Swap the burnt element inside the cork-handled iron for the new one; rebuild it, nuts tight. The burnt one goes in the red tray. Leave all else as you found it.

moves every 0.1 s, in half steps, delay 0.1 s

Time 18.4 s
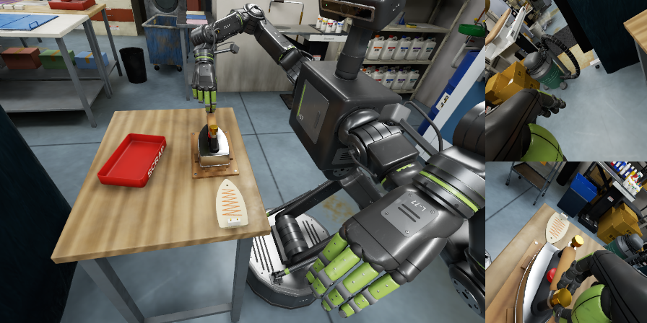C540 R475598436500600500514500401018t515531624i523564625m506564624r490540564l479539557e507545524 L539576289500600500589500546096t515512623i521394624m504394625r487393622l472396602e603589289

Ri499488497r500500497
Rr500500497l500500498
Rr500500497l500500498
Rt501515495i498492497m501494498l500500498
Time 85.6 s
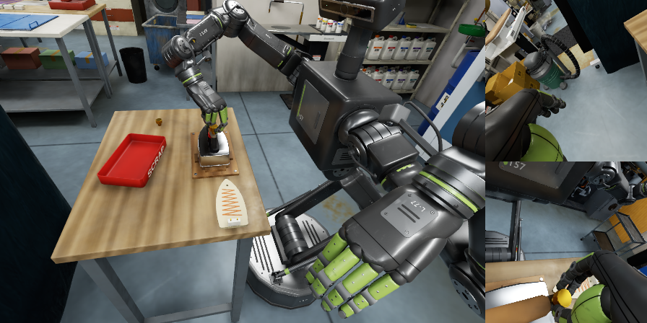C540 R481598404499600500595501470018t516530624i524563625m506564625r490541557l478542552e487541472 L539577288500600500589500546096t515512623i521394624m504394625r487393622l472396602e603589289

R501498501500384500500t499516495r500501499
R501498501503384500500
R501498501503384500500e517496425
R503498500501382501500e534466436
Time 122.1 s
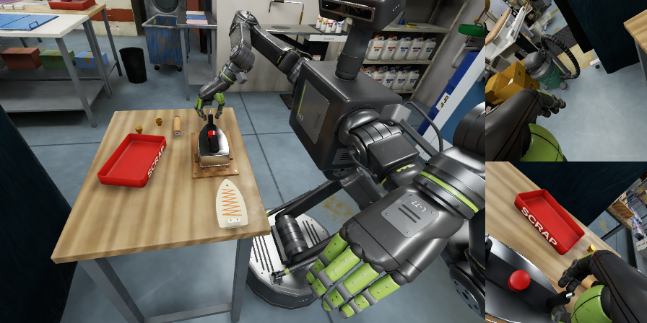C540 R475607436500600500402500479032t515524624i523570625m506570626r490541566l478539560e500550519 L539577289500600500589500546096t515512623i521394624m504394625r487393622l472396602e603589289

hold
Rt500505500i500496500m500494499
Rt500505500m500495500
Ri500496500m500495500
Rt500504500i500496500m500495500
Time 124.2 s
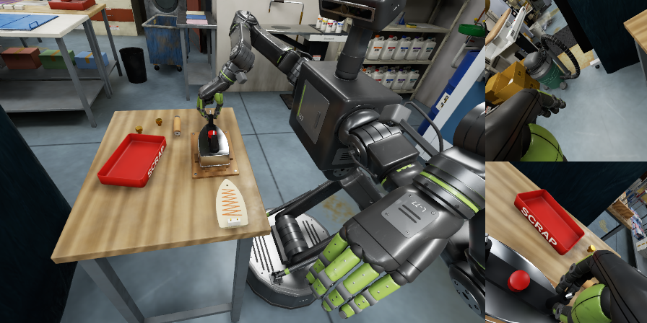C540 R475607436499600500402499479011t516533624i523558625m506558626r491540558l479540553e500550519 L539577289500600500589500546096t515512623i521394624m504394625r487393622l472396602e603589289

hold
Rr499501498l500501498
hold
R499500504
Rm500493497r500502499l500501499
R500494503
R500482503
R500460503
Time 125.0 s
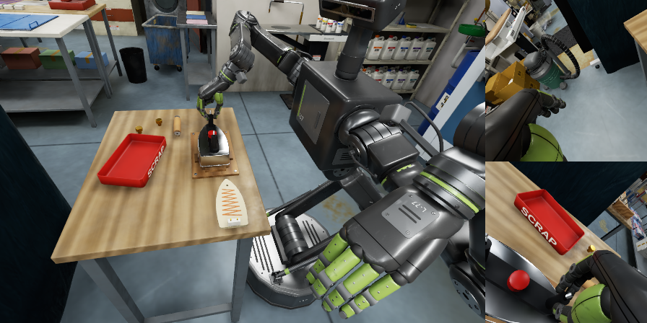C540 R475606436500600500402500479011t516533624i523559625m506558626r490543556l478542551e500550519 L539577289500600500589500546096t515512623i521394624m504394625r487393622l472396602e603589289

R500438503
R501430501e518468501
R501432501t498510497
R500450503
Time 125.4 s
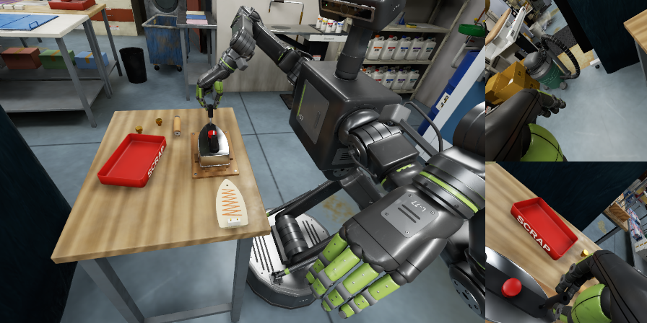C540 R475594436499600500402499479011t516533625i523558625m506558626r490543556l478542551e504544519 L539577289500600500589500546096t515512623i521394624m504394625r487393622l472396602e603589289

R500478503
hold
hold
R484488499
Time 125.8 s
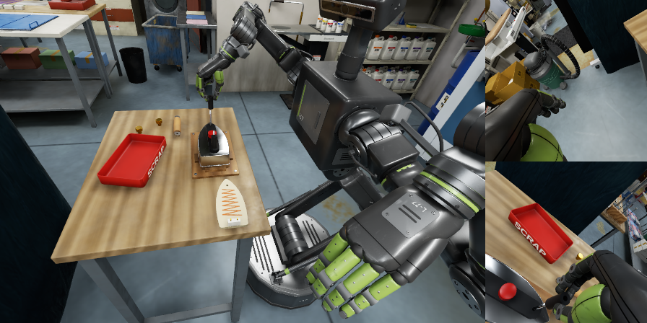C540 R475589436499600500402500479011t515533624i523558625m506558626r490543556l478542551e504543519 L539577289500600500589500546096t515512623i521394624m504394625r487393622l472396602e603589289

R467482493
R450512491503500500500
R439550488
R435568487
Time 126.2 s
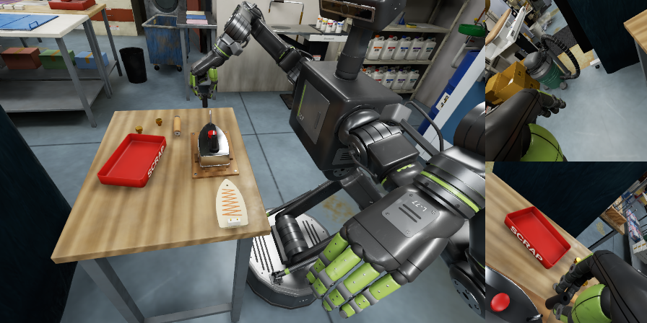C540 R467590434500600502402500479011t515533624i523558625m506558626r490543556l478542551e500545516 L539576289500600500589500546096t515512623i521394624m504394625r487393622l472396602e603589289

R435570487500500503500t500512496m500492496e470526476
R436572488t500513496m500491496e470526474
R439572488501500501500t500514495i500495498e470530474
R446578490e471536475
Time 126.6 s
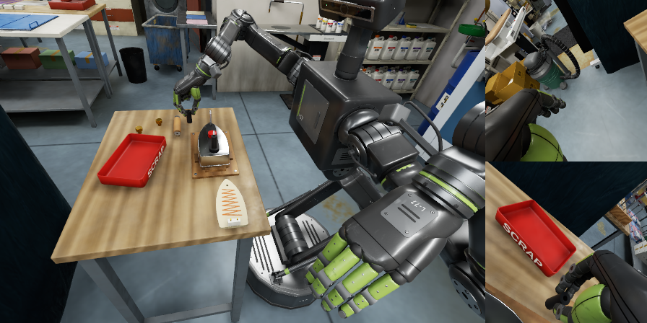C540 R453606431499600502402500479010t515533624i523558625m506558625r490543556l478542551e493551510 L539576289500600500589500546096t515512623i521394624m504394625r487393622l472396602e603589289

R459582494i499496498e476538479
R479574496
R493560502
R501542501t500511497i500497500
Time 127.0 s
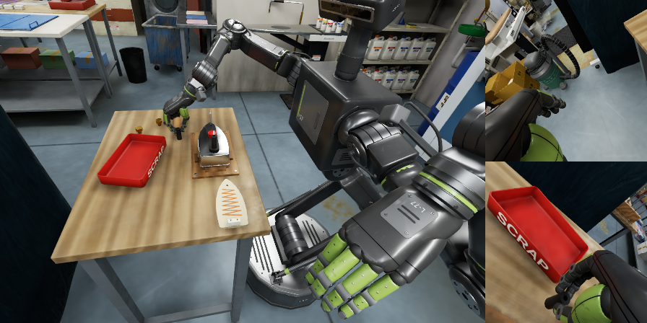C540 R446623429500600503402500479010t515533624i523558625m507558626r490543556l478542551e489558507 L539577289500600500589500546096t515512623i521394624m504394625r487393622l472396602e603589289

R501526501t500509498i500498500m499492497
R501510501
Rt499510497
Rt499511496m500493496
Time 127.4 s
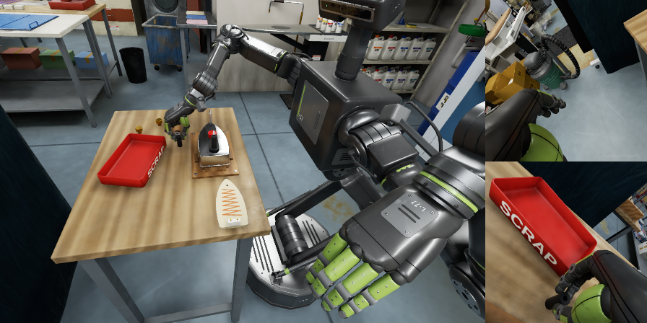C540 R446627429499600503402500479010t515532624i524558625m506557626r490543556l478542551e489560507 L539577288500600500589500546096t515512623i521394624m504394625r487393622l472396602e603589289

Rt499512496
Rt500509498m500494497
Rt500503500i500499500m500498500
Rt500499500i500501500m499501500
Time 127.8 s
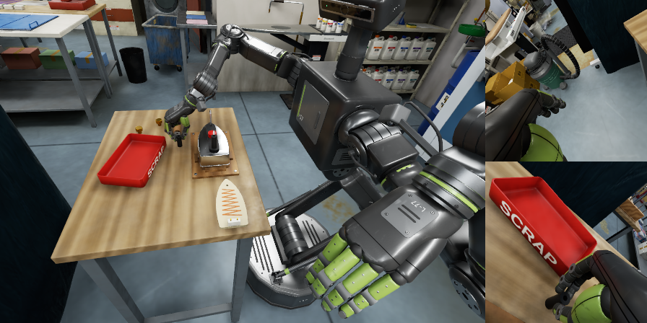C540 R446627429499600503402500479012t516532625i524559626m506558626r490543556l478542551e489560507 L539577289500600500589500546096t515512623i521394624m504394625r487393622l472396602e603589289

Rt500497500i500503500m499503500
Rt500495500i500505500m500505500
Rt500490500i500511500m500513500r500498504l500498503
Rt500494500m500510500r500499504l500499503
Rm500506500r500498507l501498505
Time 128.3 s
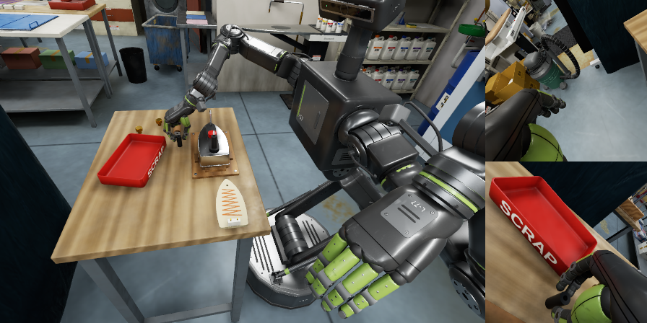C540 R446628429499600503402500479028t515524625i524567625m506568625r490541558l478541552e489560507 L539577289500600500589500546096t515512623i521394624m504394625r487393622l472396602e603589289

Rl501499503
Rr500500504
Rr500500502l500500502
Rr500500502
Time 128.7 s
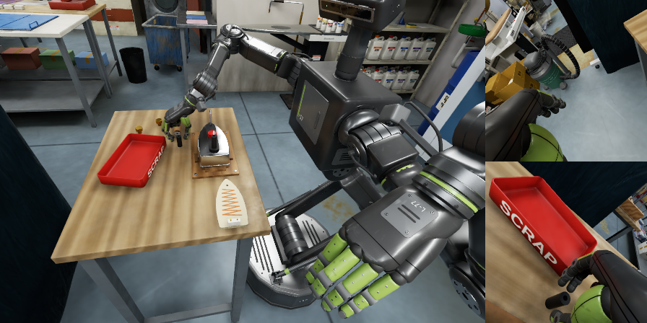C540 R446628429499600503402500479033t515523625i524571625m506571625r490540564l478540557e489560507 L539577289500600500589500546096t515512623i521394624m504394625r487393622l472396602e603589289

Rl500500502
Rr500500501l500500502
hold
hold
Rl501499501
hold
R501498501
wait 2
R501470501
R504440499
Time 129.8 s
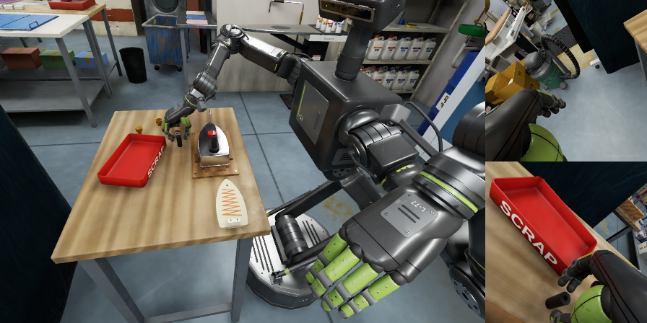C540 R446627429499600503402500479033t515523625i524571625m506571625r490540566l479539560e489559507 L539577289500600500589500546096t515512623i521394624m504394625r487393622l472396602e603589289

R520420488
R539416477
R557424464
R570440454499500499500e502452466
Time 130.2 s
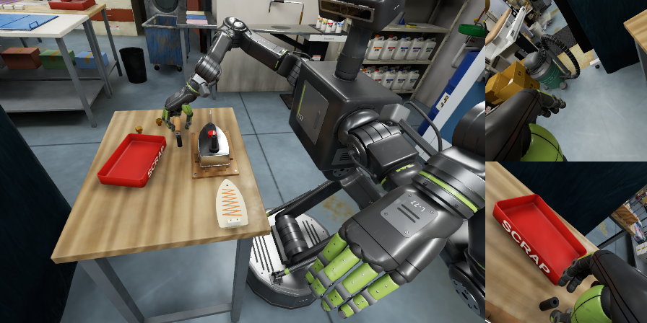C540 R452610425499600502402499479033t515523625i524571625m506571625r490540566l479539560e491551505 L539577289500600500589500546096t515512623i521394624m504394625r487393622l472396602e603589289

R575448448e501452456
R577452449499500499500e502454452
R578454448
R577458449497500500500
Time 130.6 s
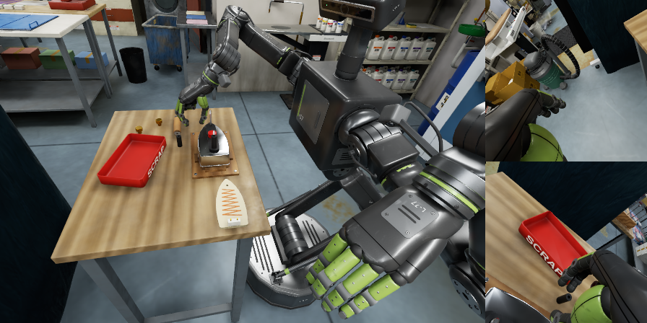C540 R468599414499600502402500479033t515523625i524571625m506571625r490540566l479539560e491541494 L539577288500600500589500546096t515512623i521394624m504394625r487393622l472396602e603589289

R569476455
R553494465
R529502481
hold
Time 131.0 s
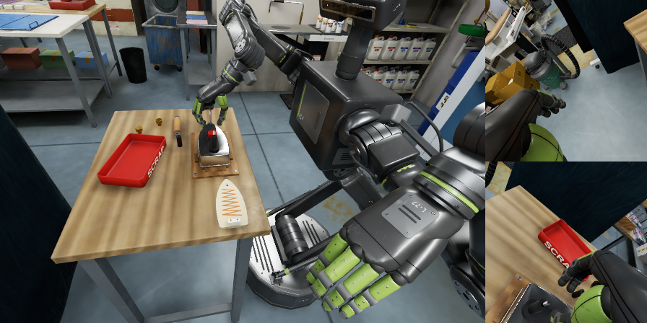C540 R482595405499600501402499479033t515523625i524571625m506571625r490540566l479539560e492536485 L539577288500600500589500546096t515512623i521394624m504394625r487393622l472396602e603589289

hold
hold
R499522501499500499500
R499544499
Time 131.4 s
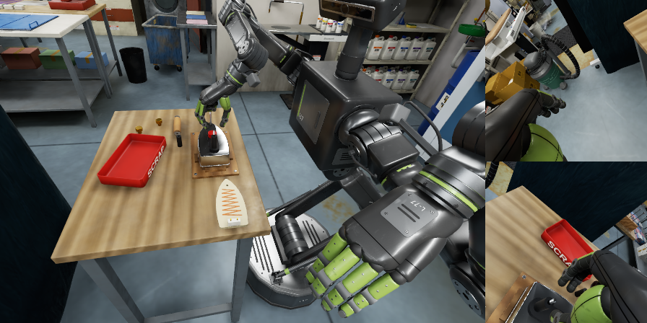C540 R482596404499600500402499479033t515523625i524571625m506571625r490540566l479539560e491537485 L539576289500600500589500546096t515512623i521394624m504394625r487393622l472396602e603589289

R499546499
R500538503
R500526503
R500518503
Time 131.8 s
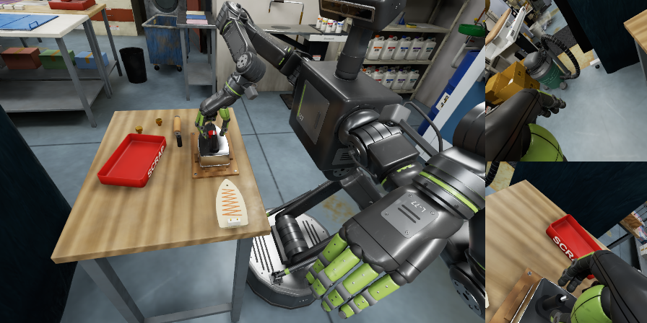C540 R482605404500600500402500479033t515523625i524571625m506571625r490540566l479539560e488541483 L539577288500600500589500546096t515512623i521394624m504394625r487393622l472396602e603589289

R501508501
hold
hold
hold
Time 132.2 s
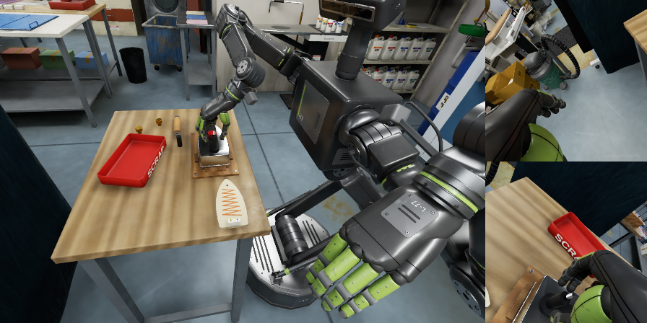C540 R482607404500600500402500479033t515523625i524571625m506571625r490540566l479539560e488541483 L539577289500600500589500546096t515512623i521394624m504394625r487393622l472396602e603589289

Rt500506500i500495500m501495500
hold
Rt500505500i500495500m500494500
Rt500505500i500495500m500494500
Ri500495500m500494500
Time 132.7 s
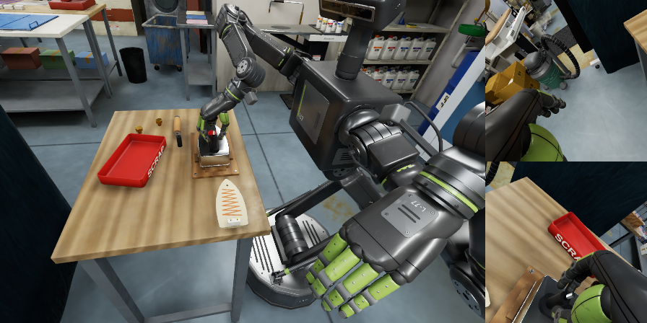C540 R482607404500600500402500479019t515530625i524564626m506563626r490540566l479539560e488541483 L539577289500600500589500546096t515512623i521394624m504394625r487393622l472396602e603589289

Rt500504500i500494500m500494500
Rt500505500i500494500m500494500
Rt499500500i500494500m500499500
R500500503m500500499
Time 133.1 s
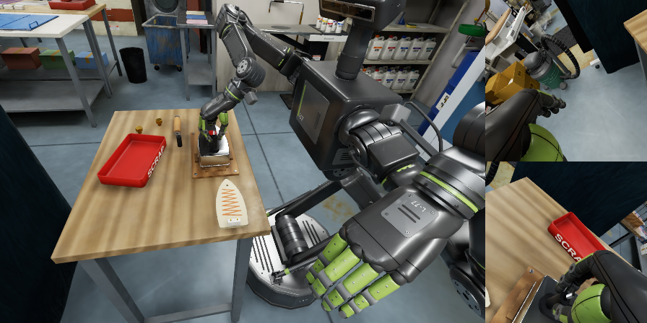C540 R482607404500600500402500479012t515532625i524558626m507559626r490540566l479539560e488541483 L539577289500600500589500546096t515512623i521394624m504394625r487393622l472396602e603589289

Rt500508498i499498499m499495498l500500499
Rt501514496i498497498m499492497r500500497l500500498
Rl501500497
Ri499496498r500500497
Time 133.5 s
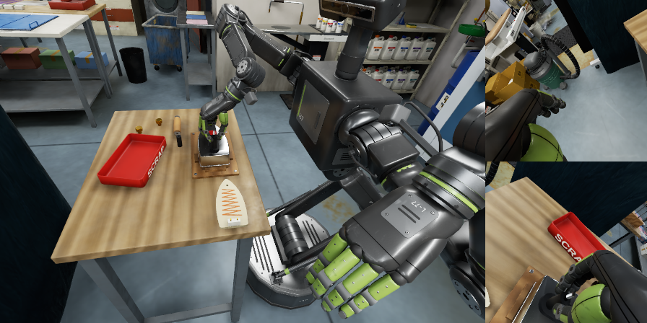C540 R482607404500600500402500479010t515533625i523558625m506559626r490540564l479539558e488541483 L539577289500600500589500546096t515512623i521394624m504394625r487393622l472396602e603589289

Rt501511497i499495498r500500497l501501497
Rr500500497
R500498503r500500497l500500498
Rr500500497l500500498
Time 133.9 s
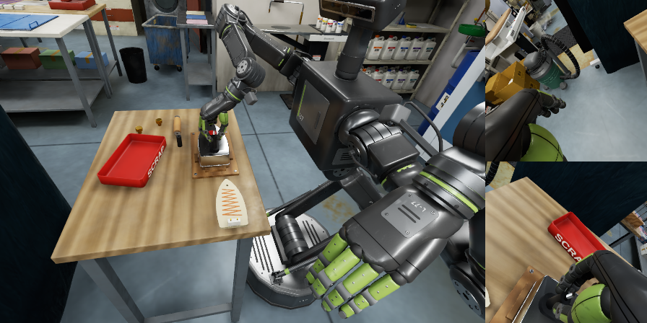C540 R482607404500600500402500479010t516533625i523558625m506558626r490540560l479539555e488541483 L539577289500600500589500546096t515512623i521394624m504394625r487393622l472396602e603589289

R500492503
R500480503r500501498l500501498
R500460503e513476507
R500438503e520468511
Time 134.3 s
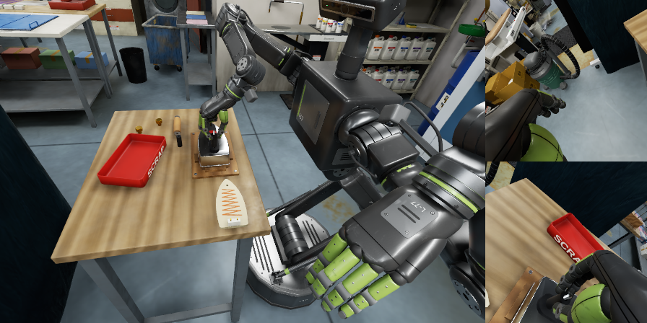C540 R482603404500600500402500479010t516533625i523558625m506558626r491541558l479540552e489539484 L539577289500600500589500546096t515512623i521394624m504394625r487393622l472396602e603589289

R500428503t499511497r499501499l500501499e520470511
R500432503e519474510
R501450501
R501478501r500501499l500501499
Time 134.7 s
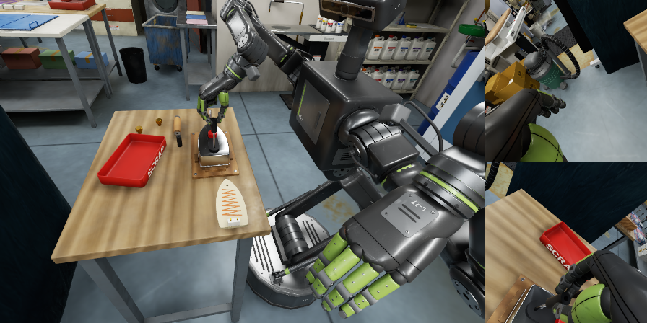C540 R482590404500600500402500479010t515533625i523557625m506558626r490542557l478541552e493534486 L539577289500600500589500546096t515512623i521394624m504394625r487393622l472396602e603589289

hold
hold
hold
R480492509
R458490515
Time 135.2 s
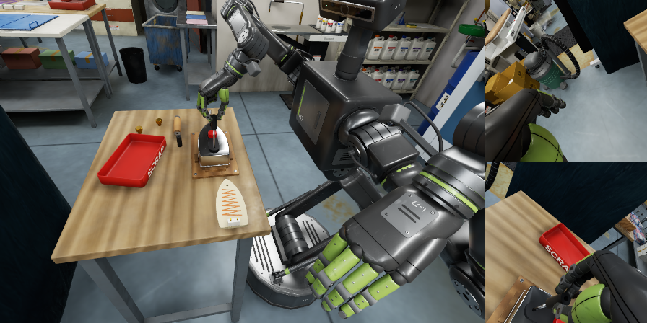C540 R480589404500600500402500479010t515533625i523557625m506558626r490542556l478542551e493534487 L539577288500600500589500546096t515512623i521394624m504394625r487393622l472396602e603589289

R438514521500500500500
R430546524503500500500
R423562525
R424564524501500501500t500512496r500501500
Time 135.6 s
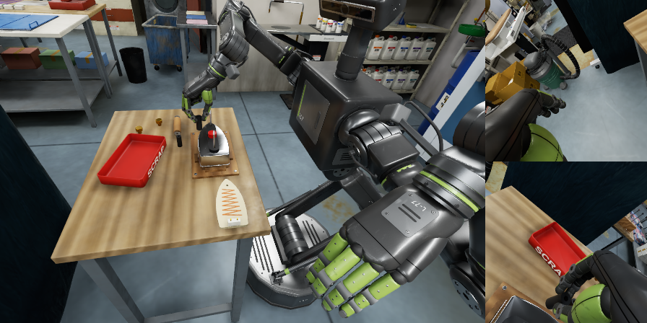C540 R465596409500600502402501479010t515533625i523557625m506558626r490542556l478542551e490541491 L539576289500600500589500546096t515512623i521394624m504394625r487393622l472396602e603589289

R427564524501500504500
R430566524t500514496m500492497
R438574521501500501500t500515495i499494498m500492496e486536503
R452582518m500491496e486538497
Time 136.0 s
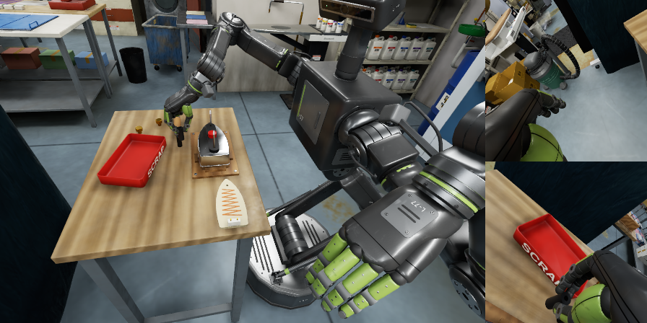C540 R450612413499600503402500479010t515533624i523557625m506559626r490543556l478542551e486551493 L539577289500600500589500546096t515512623i521394624m504394625r487393622l472396602e603589289

R475574509t500515495
R490564504t500513496i499495499m500492496
R499546501t500511497i499496499m499492497
R503528503m499493497
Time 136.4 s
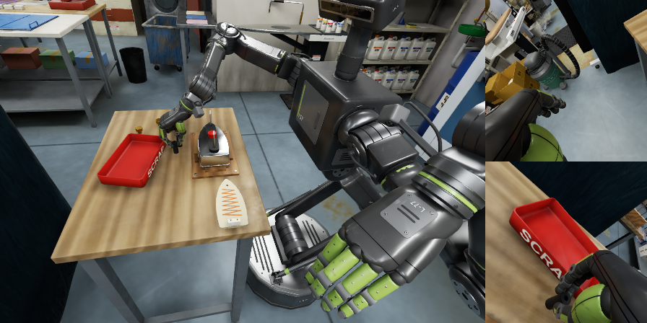C540 R446626414499600503402500479010t515533624i524557625m507559626r490543556l478542551e484558493 L539577288500600500589500546096t515512623i521394624m504394625r487393622l472396602e603589289

R503512503
hold
Rt500513496m500492497
Rt500514495i499495498m500492496
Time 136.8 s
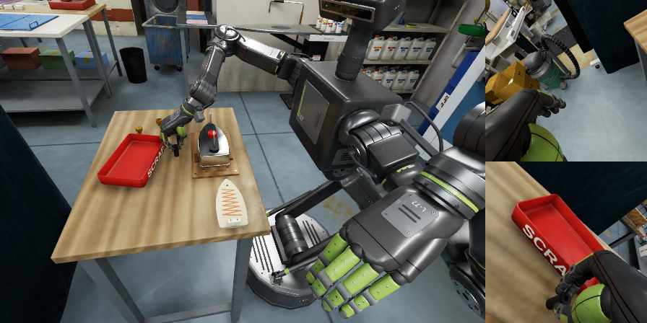C540 R446628414498600503402499479009t515533624i523557625m506558626r490543556l478542551e484559493 L539577289500600500589500546096t515512623i521394624m504394625r487393622l472396602e603589289

R501500501500500500500t500511497i500496499m500494498
Rt500504499i500499500m500498499
Rt500499500i500501500m500501500
Rt500497500i499504500m500503500
Rt500495500i500505500m499505500
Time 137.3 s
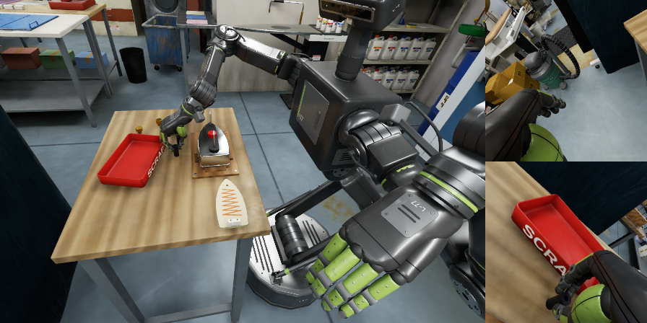C540 R446628414498600503402499479013t515531625i523558625m506560626r490543556l478542551e483559492 L539577289500600500589500546096t515512623i521394624m504394625r487393622l472396602e603589289

R500500503t500489500i500513500m500513499r500498503l500498504
Rt500493500i500510500m500509499r500497504l500499503
Rr500500505l501498505
Rr500499503l500500503
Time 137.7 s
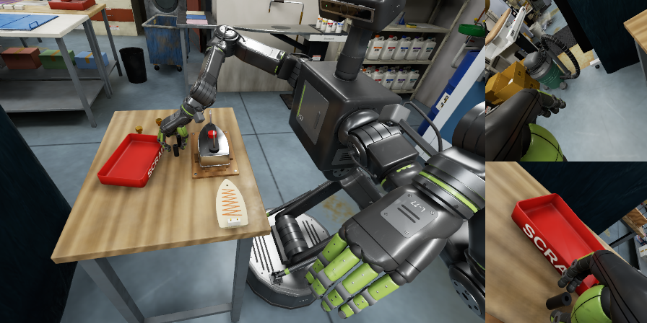C540 R446628414498600503402499479033t515523625i523570625m506571625r490541560l478540554e483559492 L539577289500600500589500546096t515512623i521394624m504394625r487393622l472396602e603589289

Rr500500502l500500503
Rr500500502l500500502
Rt500501500r500500502
Rr500500502l500500501
Rr500500502l501500501
Rr500500502
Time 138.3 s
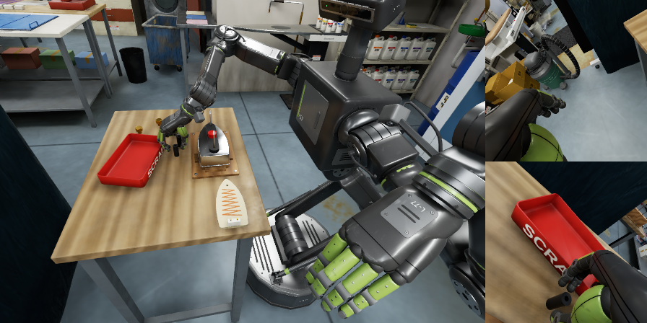C540 R446628414498600503402499479032t515523625i523570625m506571625r490541565l479540558e483559492 L539577289500600500589500546096t515512623i521394624m504394625r487393622l472396602e603589289

R501494501
R501468501l500499501
R506440503
R524420507
R548414510
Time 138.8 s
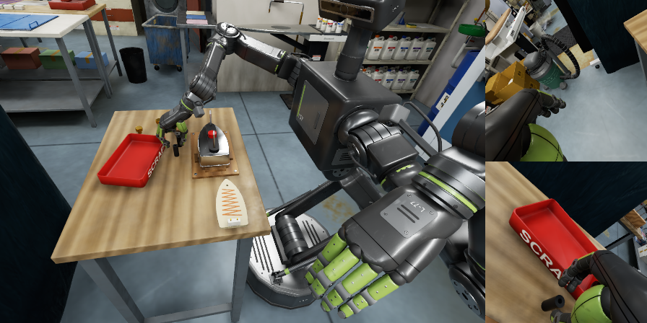C540 R447620414498600503402499479032t515523625i523570625m506571625r490541566l479539559e486554494 L539577288500600500589500546096t515512623i521394624m504394625r487393622l472396602e603589289

R571422516499500499500
R585438518497502497500
R591446518497502497500e526460522
R591450515497500497500e527458518
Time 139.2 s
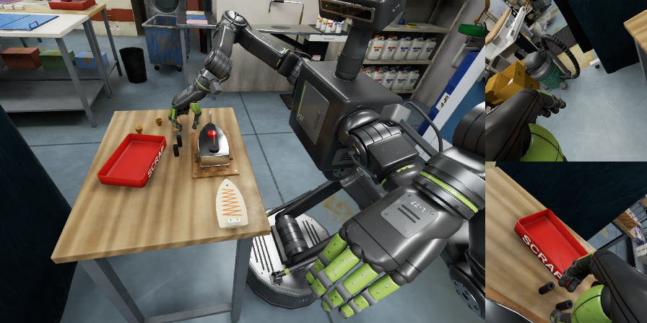C540 R463604417499600502402499479032t515523625i523570625m506571625r490541566l479539559e491545500 L539577289500600500589500546096t515512623i521394624m504394625r487393622l472396602e603589289

R578458514
R560468513499500499500
R533480507
R509494503
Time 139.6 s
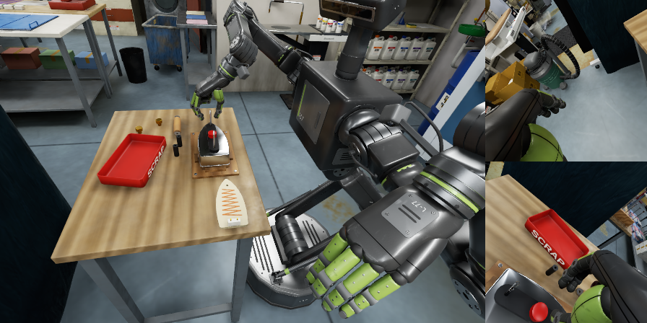C540 R478596420499600500402499479032t515523625i523570625m506571625r490541566l479539559e495540503 L539577289500600500589500546096t515512623i521394624m504394625r487393622l472396602e603589289

hold
R499500501
R500502503t500494500i500506500m500505500
R501520501m500506500
